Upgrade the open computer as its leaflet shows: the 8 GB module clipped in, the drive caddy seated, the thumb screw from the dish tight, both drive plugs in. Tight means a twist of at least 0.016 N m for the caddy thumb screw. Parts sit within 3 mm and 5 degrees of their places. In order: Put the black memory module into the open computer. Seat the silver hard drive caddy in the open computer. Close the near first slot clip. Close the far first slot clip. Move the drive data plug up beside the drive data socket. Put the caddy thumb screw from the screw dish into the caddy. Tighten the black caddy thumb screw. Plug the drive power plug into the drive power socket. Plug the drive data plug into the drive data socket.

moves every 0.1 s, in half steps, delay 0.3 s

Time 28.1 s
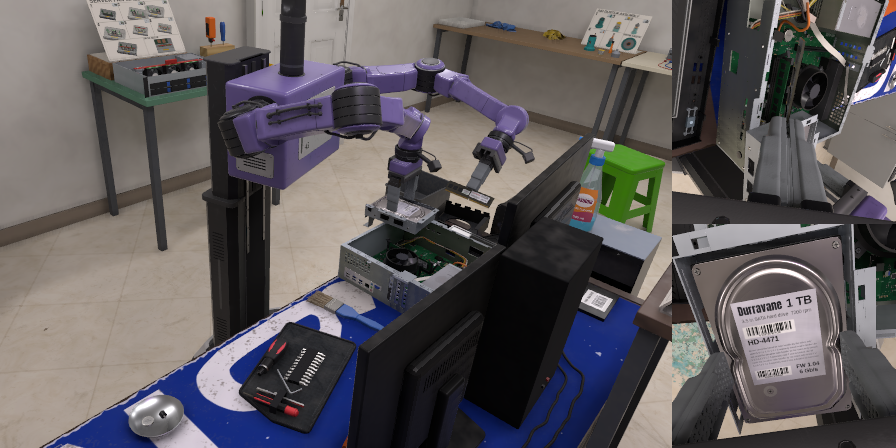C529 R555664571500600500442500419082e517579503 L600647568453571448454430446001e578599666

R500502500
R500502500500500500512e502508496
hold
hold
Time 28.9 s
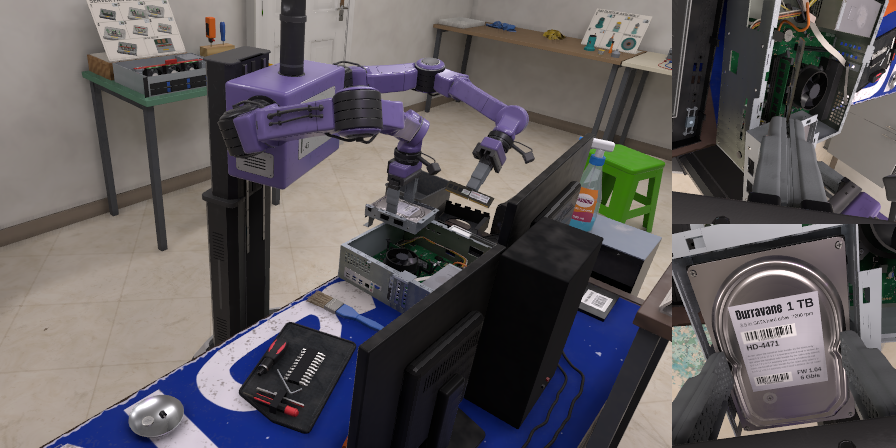C529 R555665572500600500442500419082e517580503 L600647568453571448454430446001e578599666

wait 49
R500492500
R500480500
R500460500
R498438501
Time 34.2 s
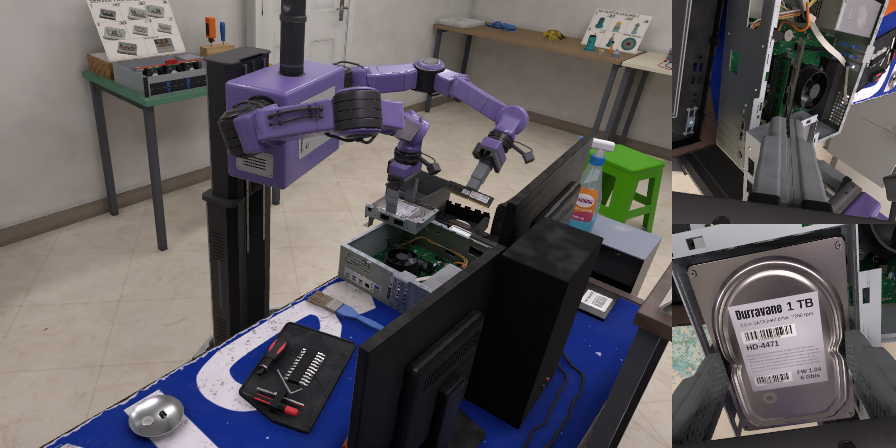C529 R555665571500600500442500419089e517581503 L600647568453571448454430446001e578599666

R498426501
R498420497500504500500
R492420483500520500500e468460485
R484426467500540500500
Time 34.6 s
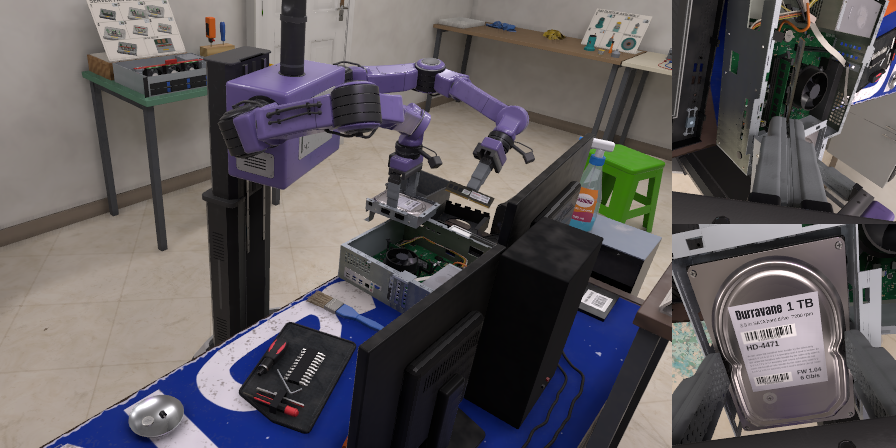C529 R555659571500600500442500419089e516578503 L600647568453571448454430446001e578599666

R474444444500566500500
R466462428500586500500
R462476416500600500500
R459482412500606500500e416454454
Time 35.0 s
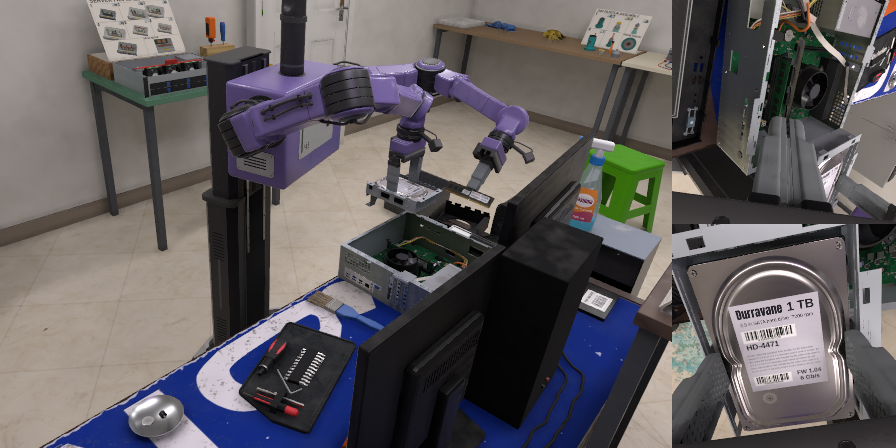C529 R554647569500600500432500427089e511571501 L600647568453571448454430446001e578599666

R461486411500608500500e414460458
R462488413500608500500e416466464
R464490416500608500500e417466471
R466490418500608500500e420468479
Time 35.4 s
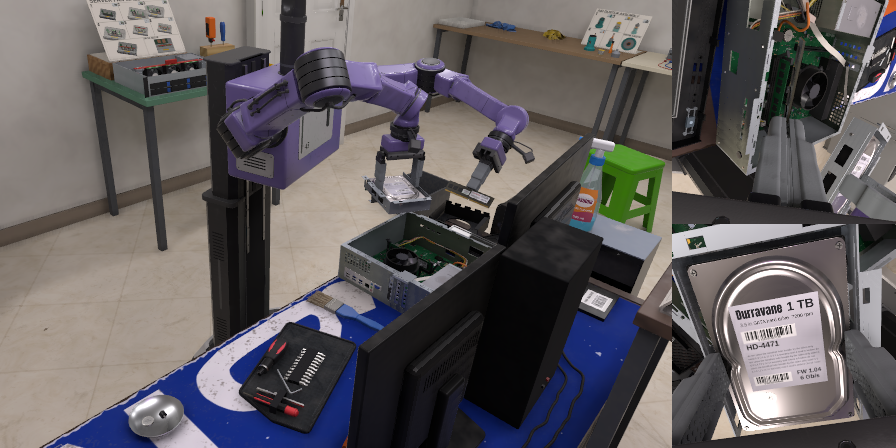C529 R548644555500600500404500472089e500563495 L600647568453571448454430446001e578599666

R468492421500610500500e422470485
R469494422500610500500e426472490 L497500500502500499500
R472496425500608500500e432474498 L490500497508500494500
R476496430500608500500e438476503 L479498493514500486500
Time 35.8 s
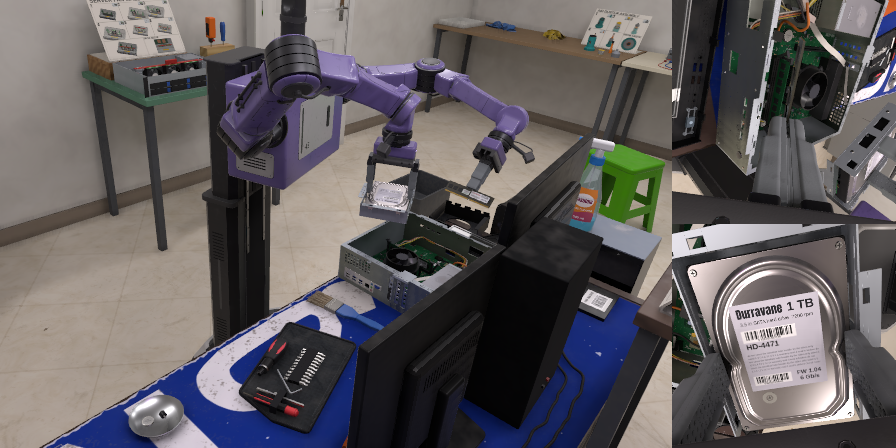C529 R543643542500600500405500531089e486558489 L600647568453571448454430446001e578599666

R478498433500608503500 L459496487529500475500
R482498438500608500500 L438494480540502463500
R484498444500608500500 L421496473550502453500
R488500449500606500500e467470529 L413498467554502450500
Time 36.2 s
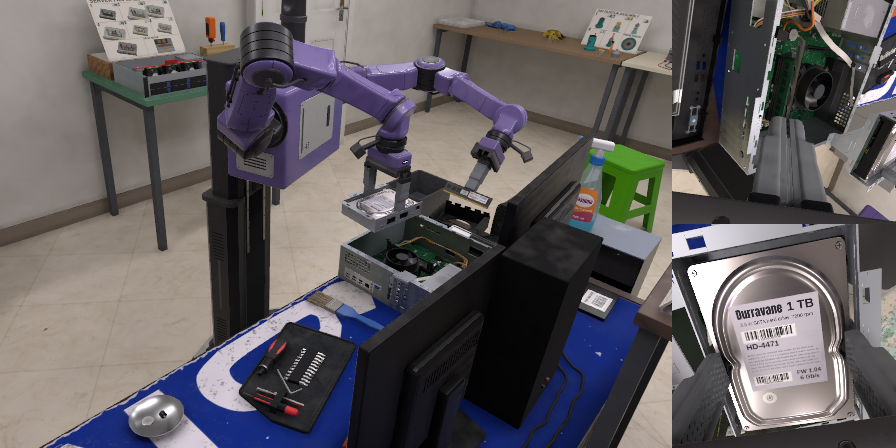C529 R539642532501600500433500574089e475553488 L599648568454574451452433444001e578597665

R490498455500606500500e476472534 L405506457551500452500
R494500457498606501500e483472536 L405514450545500457500
R495500461498604501500 L406524445537500466500
R497500464498598501500 L410526444531500471500
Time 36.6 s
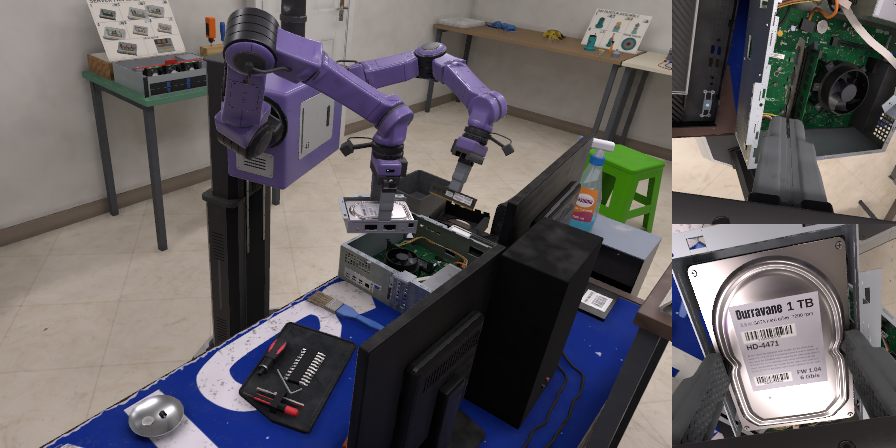C529 R536643521500600501495499600089e468549492 L586647563476594475438465430001e577586659

R497498474500580500500 L426526451522500480500
R498496481500558500500 L446518464514500486500
R498496491500532500500 L468510479
hold
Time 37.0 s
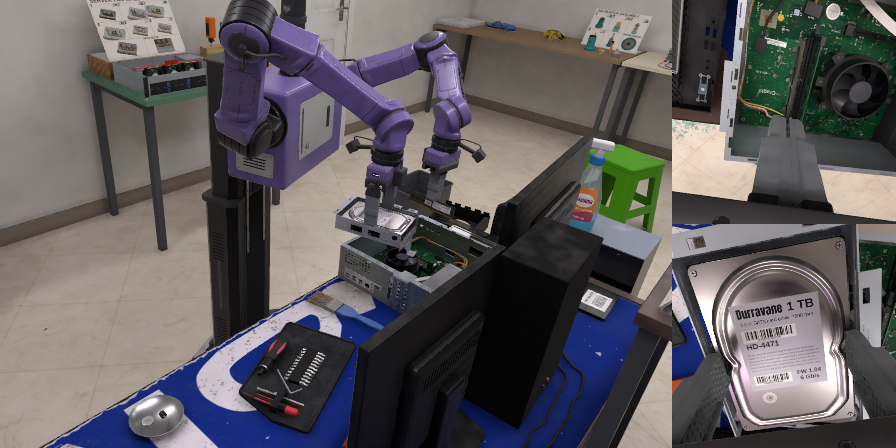C529 R535643515500600500550500586089e466544498 L571651554495600495434493425001e574576641

L493502498502500499500
hold
R500496500499500498500
L500498500
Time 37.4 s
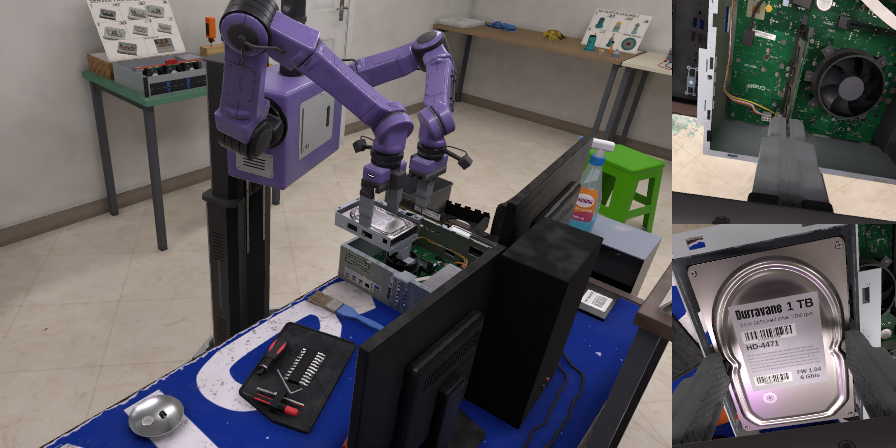C529 R535643513500600500566500575089e466542502 L565653551500600500434500425001e572574631

hold
hold
hold
L500514500499500498500
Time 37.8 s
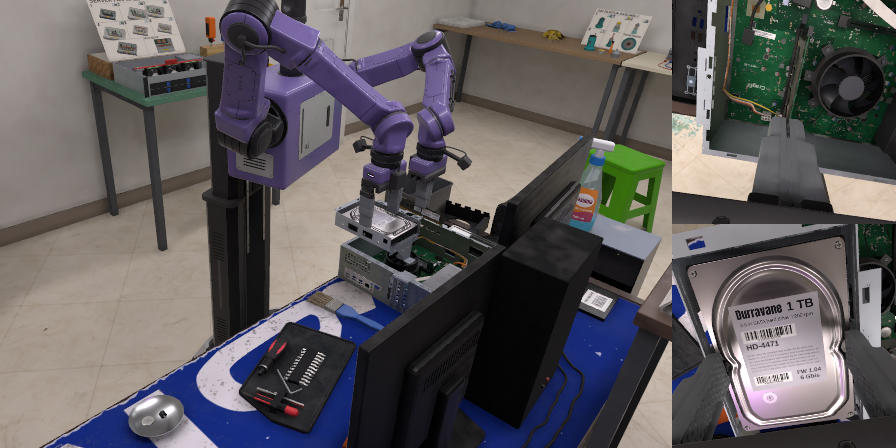C529 R535643513500600500566500575089e466542502 L565653551500600501434501425001e571574631

L497530500
L496562498498500497500
L493590495496500495500
L491612495495502497500
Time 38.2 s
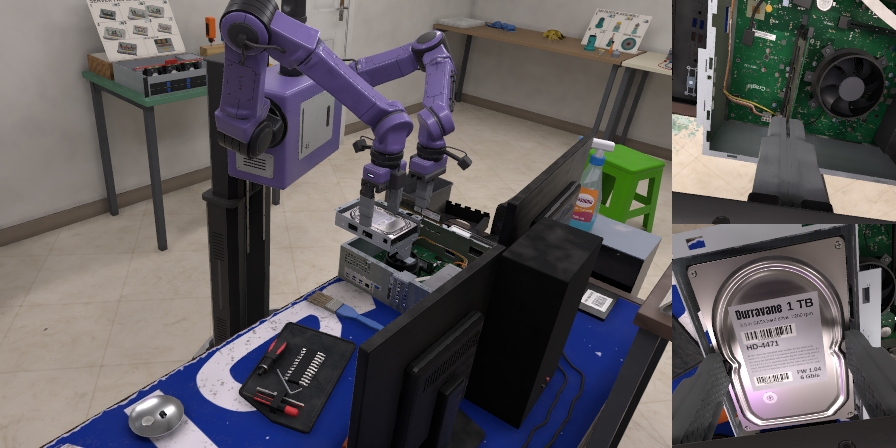C529 R535643513500600500566500575089e466542502 L565653551500600500434500425001e571574631

L491620495495502497500
L492604496
L495580497498500497500
L496552498
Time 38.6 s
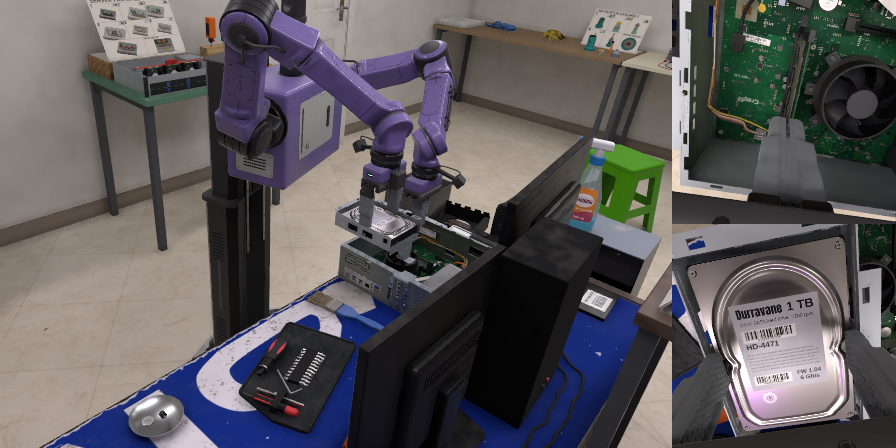C529 R535643513500600500566500575089e466542502 L564668550502600499434500425001e573580628

L497534500
hold
hold
hold
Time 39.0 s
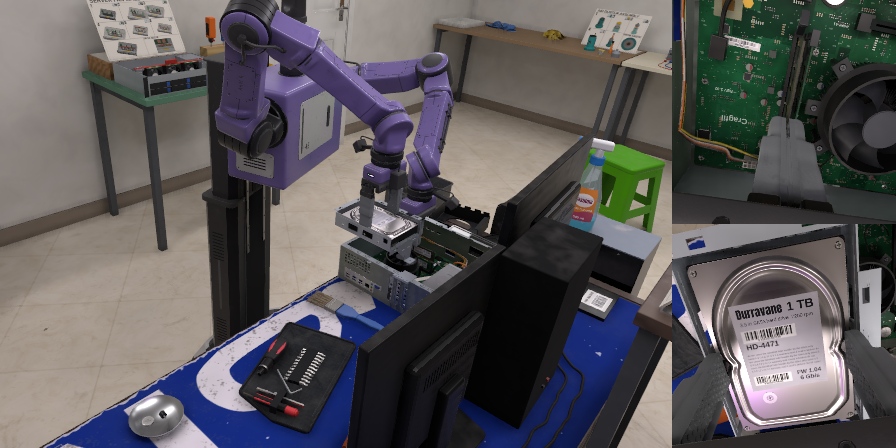C529 R535643513500600500566500575089e466542502 L564681549503600498433500425001e575587625

hold
L498502501
L497504500
L497508500
L498508501
L500506503
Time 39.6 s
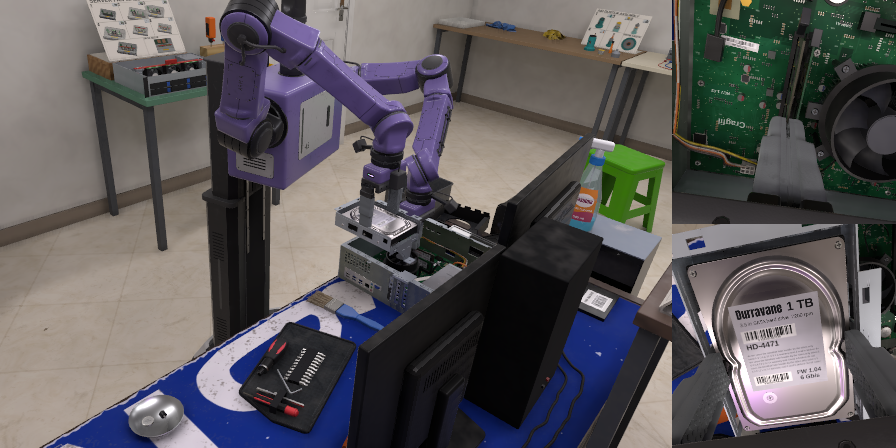C529 R535643513500600500566500575089e466542502 L564682549503600498434500425001e575589624

L501504504
hold
L501500504
L500500503
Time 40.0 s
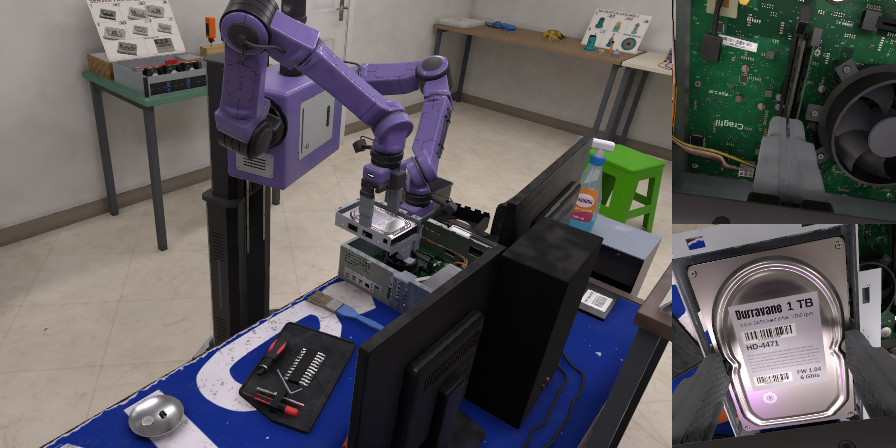C529 R535643513500600500566500575089e466542502 L563683549503600498433500425001e575589624

L500502503
L500504503
L498506501
L500506500501500502500
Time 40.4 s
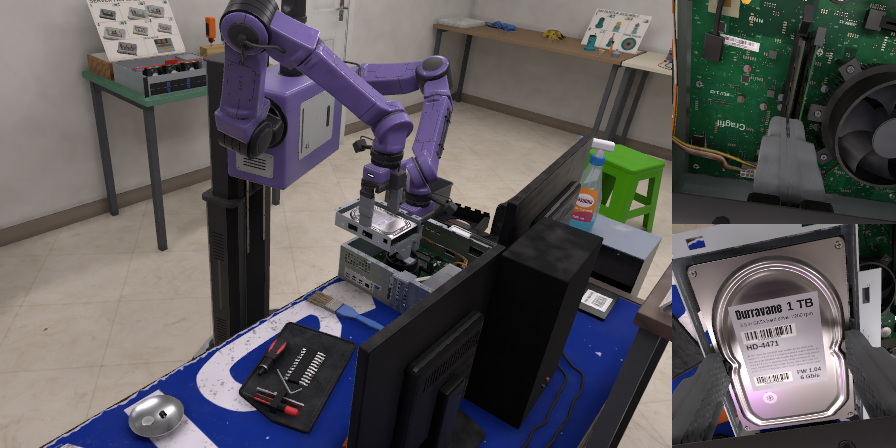C529 R535643513500600500566500575089e466542502 L564684550503600497434500425001e575589624

L499506498502500503500
L499504498504500505500
L499504498504500505500
L500506500
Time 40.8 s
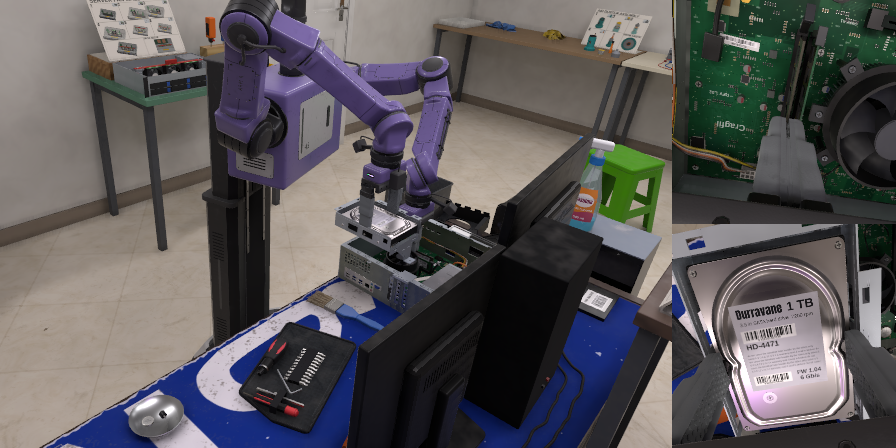C529 R535643513500600500566500575089e466542502 L563685550503600498434500425001e575590624

L500506500502500503500
hold
hold
hold
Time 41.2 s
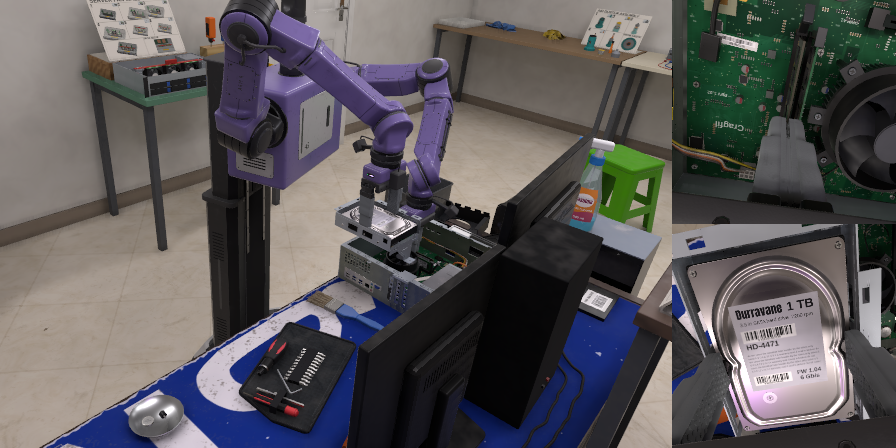C529 R535643513500600500566500575089e466542502 L563685549501600500434500425001e575591623

hold
hold
L500500500
L500500500500500500510
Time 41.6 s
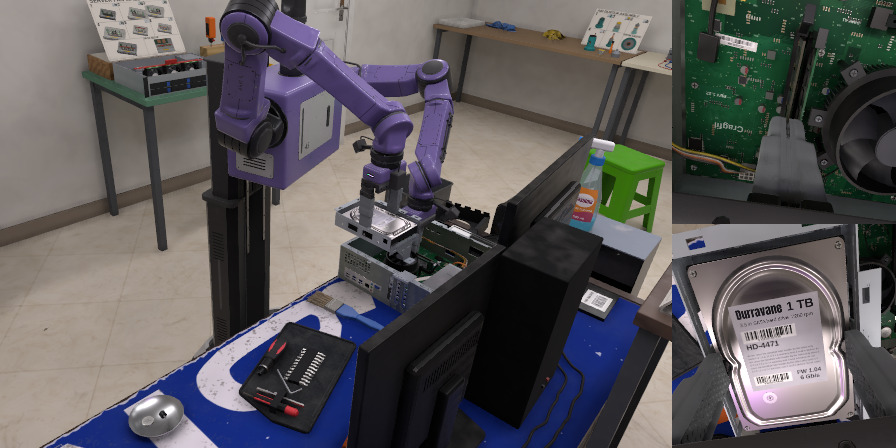C529 R535644513500600500566500575089e466542502 L564686549500600500433500425001e575592623

L500500500500500500507
hold
L501494502
L504490502500500500495
L505488503
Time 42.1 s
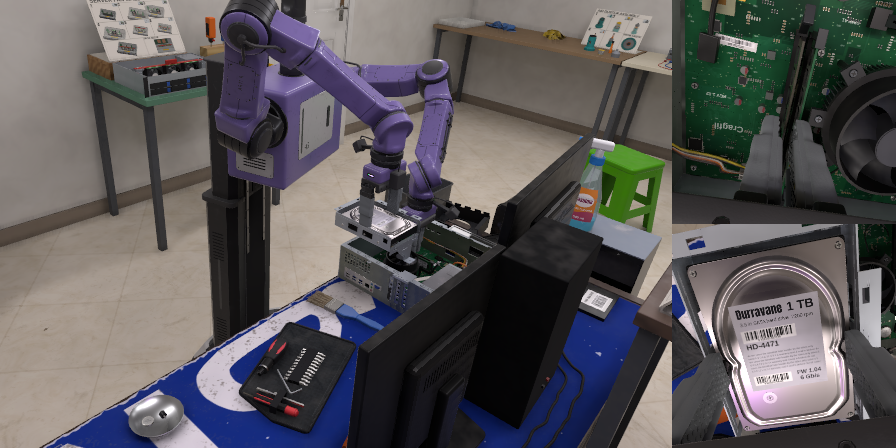C529 R535643513500600500566500575089e466542502 L564686549500600500433500425008e575592623

L504490505
hold
L501498502
L501504502
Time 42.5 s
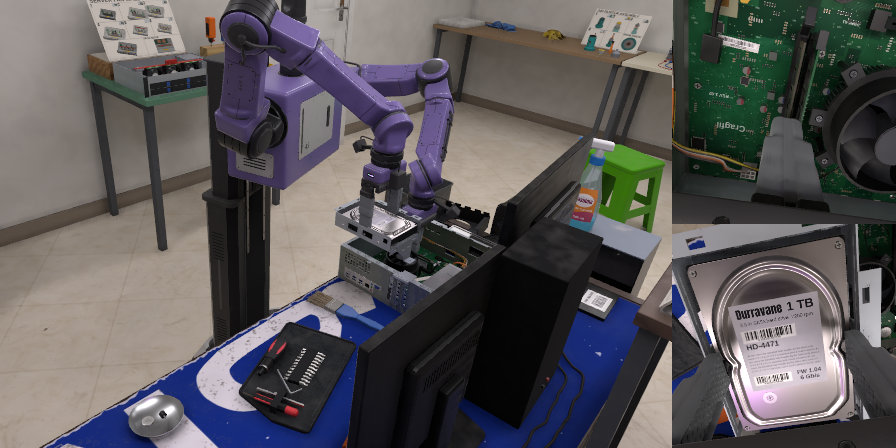C529 R535643513500600500566500575089e466542502 L564685549500600500434500425000e575591623

L501510502
L498516501
L498516501
L498512501
